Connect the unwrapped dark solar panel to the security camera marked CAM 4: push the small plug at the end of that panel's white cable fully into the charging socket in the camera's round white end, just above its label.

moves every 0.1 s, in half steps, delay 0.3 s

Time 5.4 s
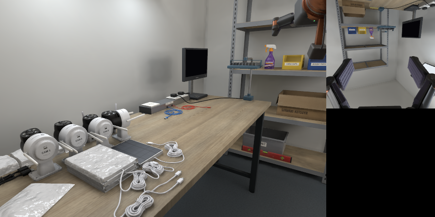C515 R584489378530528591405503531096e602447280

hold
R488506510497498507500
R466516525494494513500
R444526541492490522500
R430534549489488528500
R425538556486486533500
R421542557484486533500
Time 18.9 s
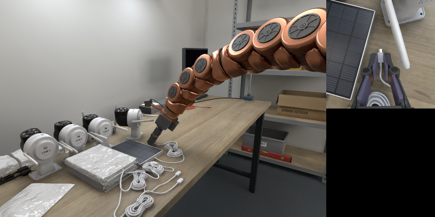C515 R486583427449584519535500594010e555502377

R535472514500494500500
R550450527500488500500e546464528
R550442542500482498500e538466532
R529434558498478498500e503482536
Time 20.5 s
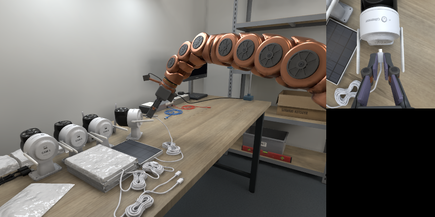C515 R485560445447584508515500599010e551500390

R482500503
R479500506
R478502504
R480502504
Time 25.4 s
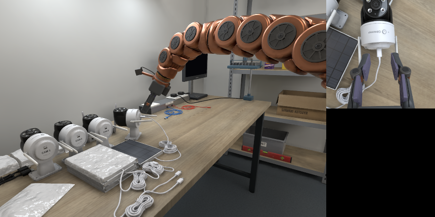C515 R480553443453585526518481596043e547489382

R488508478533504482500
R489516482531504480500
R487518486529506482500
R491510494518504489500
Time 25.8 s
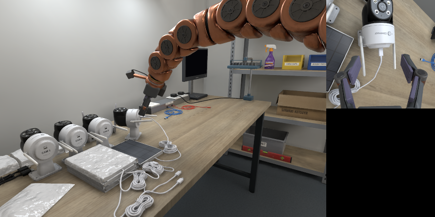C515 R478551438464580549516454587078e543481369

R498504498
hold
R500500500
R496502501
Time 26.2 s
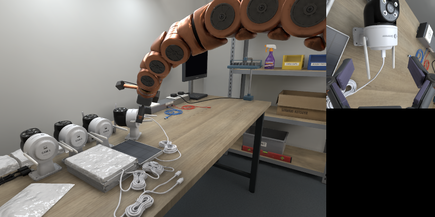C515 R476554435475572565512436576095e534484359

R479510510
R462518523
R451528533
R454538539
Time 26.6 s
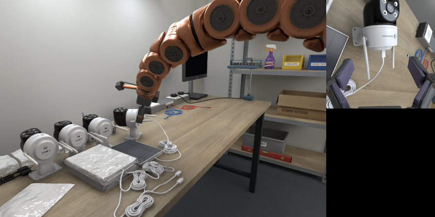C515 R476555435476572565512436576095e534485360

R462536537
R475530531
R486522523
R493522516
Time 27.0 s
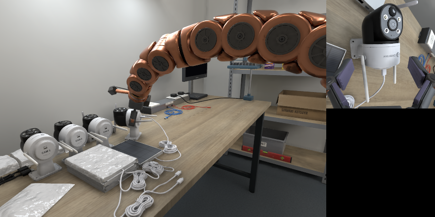C515 R467560442476573564512436576095e527496366

R496506509
hold
hold
R500500500502500500473
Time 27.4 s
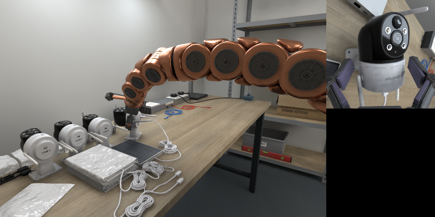C515 R463566447476573564512436576096e523506370

hold
hold
hold
hold
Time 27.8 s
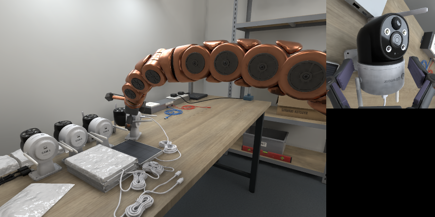C515 R463566448476572565512436576095e523506370

hold
hold
hold
hold
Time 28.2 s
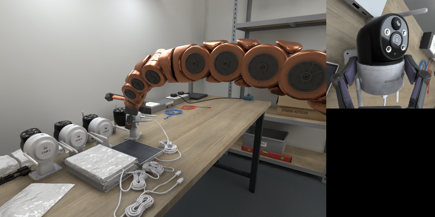C515 R463566448476572565512435575080e523506370

hold
R498494498498492500500
R496490499498484500500
R493490497500474500500
R491492498500466500500
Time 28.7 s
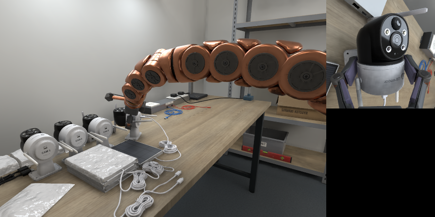C515 R462566448475572565511435575080e523506370

R489494496500462500500
R489498496500462500500
R487496496500462502500
R489496496500462502500
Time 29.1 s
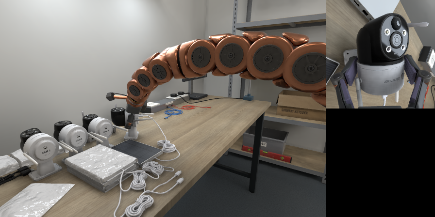C515 R460565447463572558495436577080e527503373

R491498498500468502500
R494502499500478500500
R498502498500488500500
R500498500
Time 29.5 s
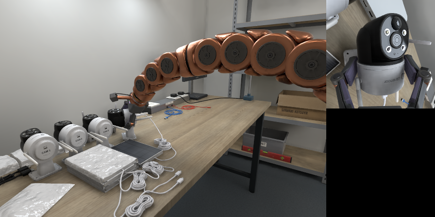C515 R458566446448572546475436573080e533502378

hold
R500498500
R500500498500500500516
hold
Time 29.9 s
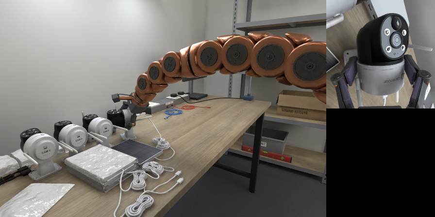C515 R457566446445572542470436570080e535503381

R500500500500500500500
hold
R502500500
hold
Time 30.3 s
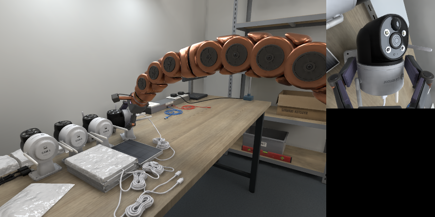C515 R457566446445572542470436570088e535503381

hold
R509490494
R524474485
R543456480
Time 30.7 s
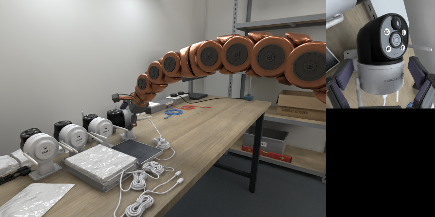C515 R457566446445572542470436570096e535503381

R559448477
R574444480
R581444485
R576454492
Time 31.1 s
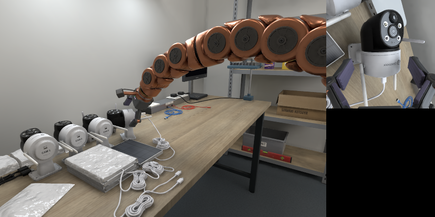C515 R463559442444571542470435570096e539495378

R564466494
R541478501
R518494499
hold
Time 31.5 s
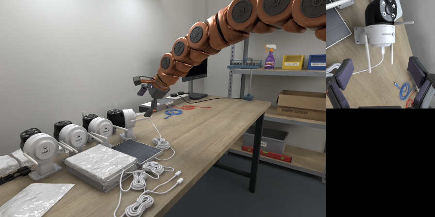C515 R479549440444571542470435570096e551480374

hold
hold
hold
hold
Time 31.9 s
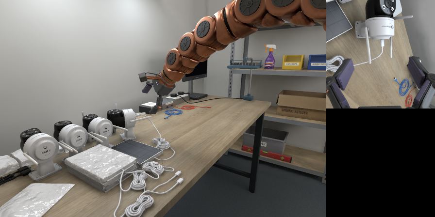C515 R483547440445572542470435570096e556476374

hold
hold
hold
hold
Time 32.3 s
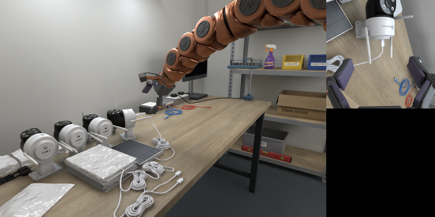C515 R483547440445572542470436570096e556476374

hold
hold
hold
hold
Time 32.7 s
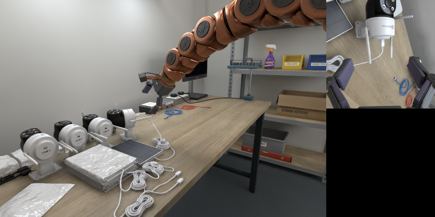C515 R483547440445572542470436570096e556476374

done
